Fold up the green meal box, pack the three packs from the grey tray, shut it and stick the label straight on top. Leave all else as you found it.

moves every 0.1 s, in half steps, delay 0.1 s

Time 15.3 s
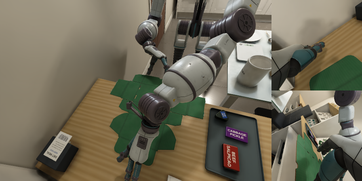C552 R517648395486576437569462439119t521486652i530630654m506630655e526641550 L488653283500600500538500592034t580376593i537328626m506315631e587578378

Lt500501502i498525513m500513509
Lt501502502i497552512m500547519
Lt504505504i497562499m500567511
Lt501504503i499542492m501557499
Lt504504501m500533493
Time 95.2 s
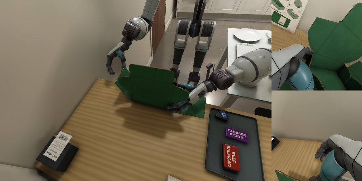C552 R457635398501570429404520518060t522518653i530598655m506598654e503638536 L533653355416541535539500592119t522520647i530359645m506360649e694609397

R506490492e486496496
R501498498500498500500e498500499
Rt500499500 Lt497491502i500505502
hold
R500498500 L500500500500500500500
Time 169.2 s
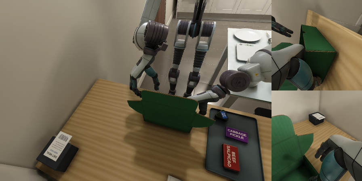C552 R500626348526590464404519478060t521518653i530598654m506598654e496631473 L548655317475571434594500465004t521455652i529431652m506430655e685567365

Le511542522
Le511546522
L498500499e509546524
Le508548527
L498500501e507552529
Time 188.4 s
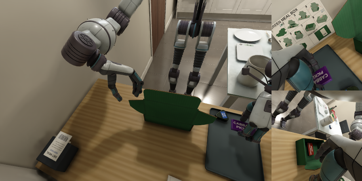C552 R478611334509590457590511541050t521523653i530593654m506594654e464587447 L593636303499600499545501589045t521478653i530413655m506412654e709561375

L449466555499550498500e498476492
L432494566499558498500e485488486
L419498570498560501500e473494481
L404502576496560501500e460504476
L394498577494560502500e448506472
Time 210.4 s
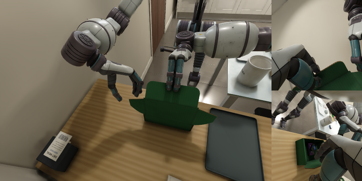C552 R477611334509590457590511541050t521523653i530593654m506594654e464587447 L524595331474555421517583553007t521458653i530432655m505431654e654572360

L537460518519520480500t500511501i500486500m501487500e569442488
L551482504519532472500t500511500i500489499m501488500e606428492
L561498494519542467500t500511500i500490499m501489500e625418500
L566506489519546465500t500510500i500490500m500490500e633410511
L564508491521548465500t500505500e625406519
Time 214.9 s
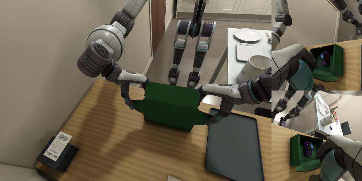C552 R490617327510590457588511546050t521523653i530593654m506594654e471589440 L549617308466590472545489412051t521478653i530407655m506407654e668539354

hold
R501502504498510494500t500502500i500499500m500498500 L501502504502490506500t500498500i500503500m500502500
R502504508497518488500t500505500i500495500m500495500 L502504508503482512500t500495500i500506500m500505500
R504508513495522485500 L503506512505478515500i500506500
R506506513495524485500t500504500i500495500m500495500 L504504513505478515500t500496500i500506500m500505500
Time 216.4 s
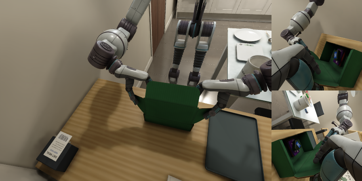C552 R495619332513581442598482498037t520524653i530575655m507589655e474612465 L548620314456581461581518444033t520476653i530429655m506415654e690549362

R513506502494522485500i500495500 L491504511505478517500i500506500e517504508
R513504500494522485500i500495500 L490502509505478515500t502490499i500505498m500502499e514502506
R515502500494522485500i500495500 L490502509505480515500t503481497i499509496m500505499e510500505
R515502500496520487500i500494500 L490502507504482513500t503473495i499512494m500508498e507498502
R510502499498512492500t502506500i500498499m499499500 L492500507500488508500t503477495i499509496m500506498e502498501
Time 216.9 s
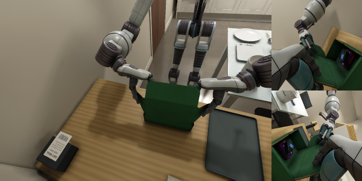C552 R498620332512576437593470481035t520523653i530568655m506588654e479620473 L546620316453577456587531461019t521468652i529439652m506418653e694548363

R506502498499506496500t502517498i500493497m500496499 Lt502481495i500508497m500506498
Rt503526496i500490495m500493498 L496498501i500508497m500505499
Rt503526494i499489495m500493498 Lt502485496i500509497
Rt502521494i499490496m500493498 Lt502484495i499510497m500504500
Rt501516496i499493498m500494499 Lt502482495i499511497m500503500
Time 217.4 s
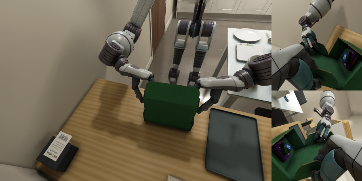C552 R498620332511576436592467477010t522539651i529558651m506582653e480621474 L546620316453575454588533464005t522460652i530443651m506427652e694548364

R500500500500500500500i500491497 L500500500500500500500t502481495i499512496m500504500
Rt502516496i500490497m500496500 Lt502480494i500512495m500503500
Rt502517495i500488496m500496500 Lt503479494i501513494m500504500
Rt502518495i500488496m500496500
Rt502520494m500496500
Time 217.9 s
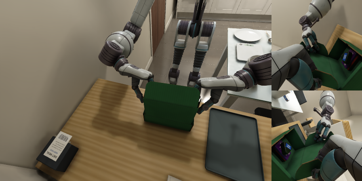C552 R498620332511576436592467477006t521539652i529556652m506574652e480621474 L546620316453575454588533465001t521460652i530444653m506432652e694548364

Rt502521494i498489495m500496500
R502496499499492504500t502522493 L499498502499508496500
R501494498500484508500 L499498502498514492500
R505494496499492504500 L497498503499508496500
R510498497499506496500t504522494 L491500505503494503500
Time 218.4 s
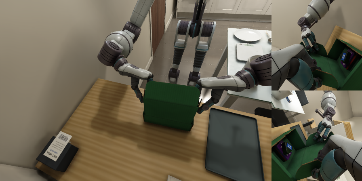C552 R497619332512576436594470482003t521539652i530555652m506570652e478619472 L546619316453576455587530460000t522460652i534445652m506433652e694549364

R513502500498508492500 L490502507504490507500
L492498509501496504500t504479493i494512494
L495500506
hold
hold
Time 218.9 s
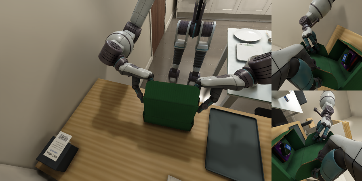C552 R498619332511575435592467478003t521539653i530556653m506570652e480621474 L546619317453575454588533465001t522460652i531443653m506433652e694548364

hold
R510498499500506500500t505522493i499488495 L489502505500494500500
R514498498500514500500 L483500507500488500500
R516498497500516500500 L484498509500484500500
R514500498499512498500 L491500505500488500500
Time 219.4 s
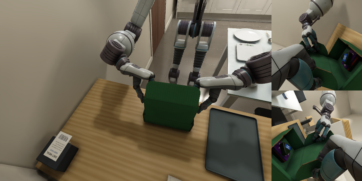C552 R499619332506576435590468471004t520539653i526556652m506570652e481622476 L545620317456575451589533470001t521460652i530443653m506433652e688534360

Lt506479494i498515493
hold
hold
hold
L491498505
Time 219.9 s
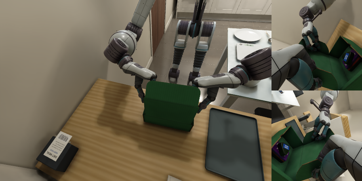C552 R500619332504576435589468467004t520539653i527556652m506570652e482623477 L545620317458575449591533474002t521461653i529444653m506433652e685528358

R507500502498498501500 L488500508498502501500
R510508512487498504500 L492508517485504505500e498510499
R516516525475500505500 L498518530471506509500e507526502
R520528538467502508500 L507532544458506514500
R521526542462502511500 L508534548449508517500
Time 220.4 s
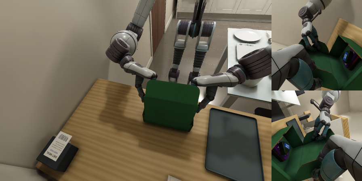C552 R500621335501569427589467470004t520538653i527556652m506570652e485629486 L544622320455567441589532469002t521461653i529444653m506433652e686531359

R520530540460502512500 L509546545447510520500e521592515
R521534536458502512500 L508552539447510520500e523612520
R522538531458504512500 L505552532453508518500t507477493i499513494e512604519
R519542528458504514500 L503550524461508516500t503477493i499511495
R515538523462502513500 L497532511474506510500
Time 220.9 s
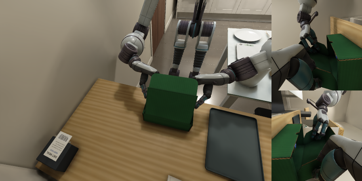C552 R503628344491540409592468477004t519539653i527556652m506570652e500639506 L548630328445530422583527452002t520461653i530444653m506433652e690551363

R514536519468502512500 L493518504
R511522509481500506500
R509512503492498502500
L494500502
hold
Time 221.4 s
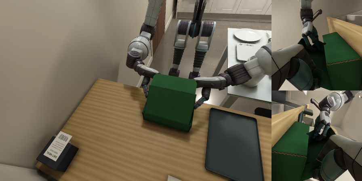C552 R504632347487521403594470481004t519539653i527556652m506570652e509643511 L548632329443522421582526448002t518460653i526444653m506433652e690554363

hold
hold
hold
Le509516508
R508504498500498500500 Le520534517
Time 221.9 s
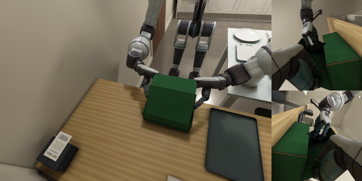C552 R504632347487521403594470481004t519539653i527556652m506570652e509643511 L547633329443522421582526448002t518461653i526444653m506433652e690555363

Le526546524
Le526546526
Le523546527
Le521546527
Le518546526
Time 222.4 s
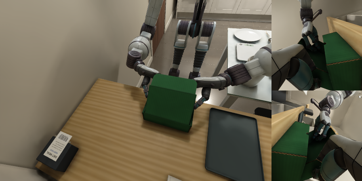C552 R504632347487521403594470481004t519539653i527556652m506570652e509643511 L548633329443523421582526449002t518460653i526444653m506433652e697566370

Le516546526
L492498502501504502500e514544527
Le512544528
L494498502500502500500e510544528
L495500504e510544528
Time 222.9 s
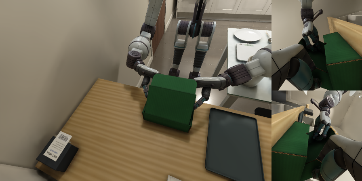C552 R504632347486521403594470480004t519539653i527556652m506570652e509643511 L548633329443523421581526448002t518461653i526444653m506433652e701578377

Lt504478493i502513494e509542529
Le506542527
Le504540528
Li499512495e502538527
hold
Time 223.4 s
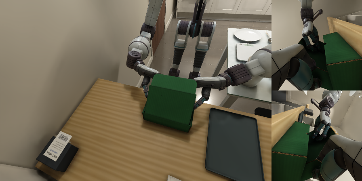C552 R504632347486521403594470481004t519539653i527556652m506570652e509643511 L548632329443522421581526448001t519460652i531443653m506433652e704588385

L494500502
hold
hold
L495500504t504480494i499510496
L497500503t502491498i499504498
L499500504t500501500i500499500
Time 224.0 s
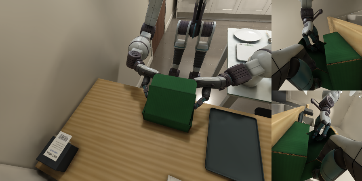C552 R504632347486521403594470480004t519539653i527556652m506570652e509643511 L548632329443522421582526448001t519460653i531444653m506433652e704589386

L501498504m500499500
L503498503t499501500
L508498506i500499500m500498500
L523494522498504499500t500500499i500498501m500497500
L542488542495508497500t500503499i500492501m500493501
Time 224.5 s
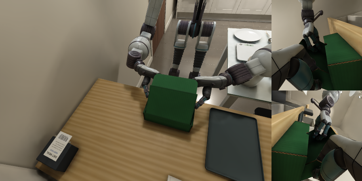C552 R504632347487521403594470481003t519540653i527556652m506570652e510643511 L549632330442522422581526448007t519465653i530443652m506432652e707587387

L555482559494510495500t501507500i500485503m500489502
R504504499 L562478563497510490500t502509500i501478500m500486502
Rt507520494i502486494 L556468548508512479500t502510501i500470500m500485502
L546454528521514465500t501510500i499478497m500489500
L534446509530516454500t501511500i498479495m500488499
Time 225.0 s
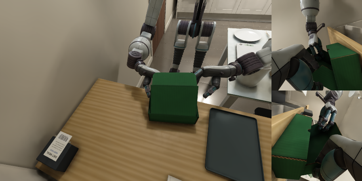C552 R506632347488521403594470482001t520542652i528558653m506570652e510643511 L562627343438529427579518441045t521474653i531409655m506408656e721575391

Rt506518494i500484493 L526448505535516450500t500511500i498486496m500487498e510426472
L518446499537516449500t500511501i499493501m499482499
L516448497539514449500t500509500i500500503m499484499
L517446495537514447500t500504500m499489499
L515450494537514447500m499494500e442470444
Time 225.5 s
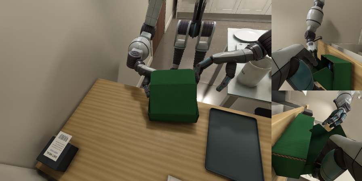C552 R505632347487521403594470481002t520540653i528556653m506570652e510643511 L569616345452571449575504434077t521490653i529395654m506390653e719560382

L508450493539508449500t500498500m499498500
L496454493540498451500i500501500m500507501
L469466495534478461500t500498500m501510501
L443480496529460471500m501509501
L430490498521446479500
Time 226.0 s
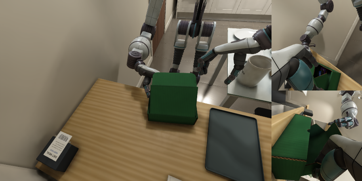C552 R505632346488521403594470482002t519541653i528556653m506570652e510643511 L569607345484595474578496437073t521488653i530397654m506393654e700555368

L428494496516440485500
L429496494513440488500
Rt508520493 L431498491512440490500e435490469
L433498491512440490500
L436500490512440490500
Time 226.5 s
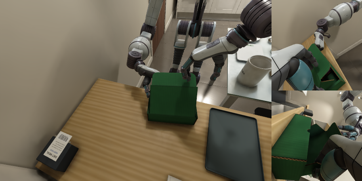C552 R505632346488521403594470482002t520541653i528556653m506570652e510643511 L552606344506599486598491482071t521488653i530397654m506396654e683553360

L439500491512440490500
L443502490509440489500
L445502491509440489500
L448504493511440488500
L452504491511440488500e427494486
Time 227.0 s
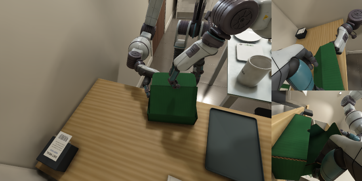C552 R505632346488521403594470482002t520541652i528556653m506570652e510643511 L539606343518598504593481532071t521488653i530397654m506396654e665553356

L454504493511440488500e428492488
L457504494511442488500e429494492
L457504496511442488500e430500496
Rt509520494i501484493m500502501 L460506499511440488500e432500497
L465506500511442488500
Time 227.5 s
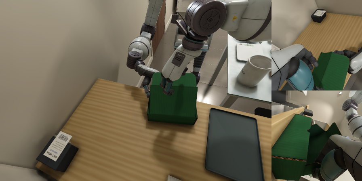C552 R505632346488521403594470482002t520541652i528556653m506570652e510643511 L528607342520595525563467570071t521488653i530397654m506396654e647552354

L470506503510450491500
L476502503506460492500
L486502502503476495500
hold
L500500500
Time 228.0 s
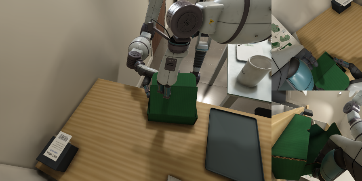C552 R505632346488521403594470482002t520541653i528557653m506570652e510643511 L522608343515591538534459585071t521488653i530397654m506396654e638553354

L500500500500500500500
L500500500
hold
R502504499502506501500t510519494i500483492
R506504498502518501500
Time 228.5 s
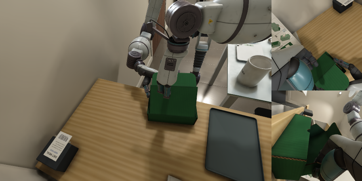C552 R505632346487521403594471481002t520541653i529557653m506570652e510643511 L522608344515591538533459585071t521488653i530397654m506396654e638553354

R508504498500528500500
R510506499500534500500
R508504500502528499500
R504504499502516499500
hold
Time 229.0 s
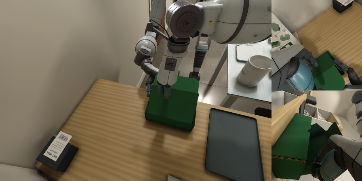C552 R506632346467521408588471462002t521541653i530556653m507570652e520646514 L522608344515591538533459585071t521488653i530397654m506396654e638553354

hold
R500504500
Rt510520493i499483491m499503501
hold
hold
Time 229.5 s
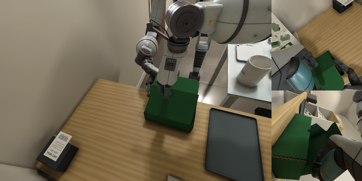C552 R506632346466521408587471461002t521541653i529557653m506570652e520646515 L522608344515591538533459585071t521488653i530397654m506396654e638553354

Rt506510497i500491496m500501501 L504518501500502500500
Rt500499500i500499500m500499500 L508534500498502501500
Ri500500501m500501500 L513548500498502501500
Rt500499500 L513542500
R500502500t501499500i500501500m500502500 L508528500
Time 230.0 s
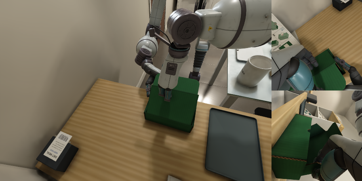C552 R506633346466521408587471461005t520539653i529558653m506571652e520646515 L524615344515592537535460585071t521488653i530397654m506396654e640557355

R497500503t501499500m500502500
Rt501495500i500506501m500506501
R495500506t501492500i500514501m500510502
R497498509500498500500t501491501i500525500m500511502
R498496513500496500500t500490501i500523501m500513502
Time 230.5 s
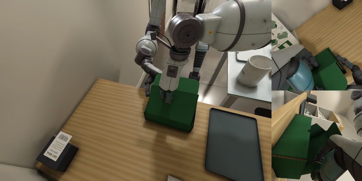C552 R505633348467521408587471461023t521532653i530572654m507579653e519646516 L524616343515592537535460585071t521488653i530397654m506397654e640558355

R499498511500496500500t500490500i500518500m499516501 Lm500500501
Rt500489500i500513501m499519501
Rt500488500i500512500m499522500
Rt500492500m499523499
R499498498t500497500m499519499
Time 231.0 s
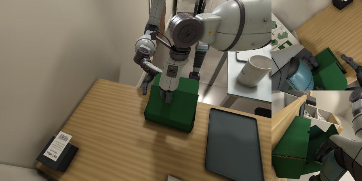C552 R505633349468522408588471463064t521516653i530597655m506605654e518645517 L524616343515592536535461585071t521488653i530397654m506396655e640558355

Rt500501500m499512499e515504494
Rm499506500e538508487 Lm500501500e500496500
Rm499502501e556512479
Rm498501501e560512478
Rm498499502e545508483 Lm500502501
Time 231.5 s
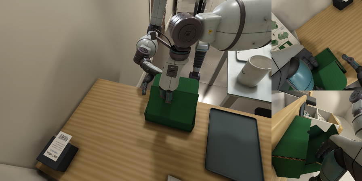C552 R505632349469521407588471463067t521517653i530598655m506612653e526647515 L524616343515592536535461585071t521488653i530397654m506396654e640557355

Rm498497502 Lm500502501
Rm499496502
Rm499495501
Rm499494500 L501504502502500499500
R499500498500500500500m499495500
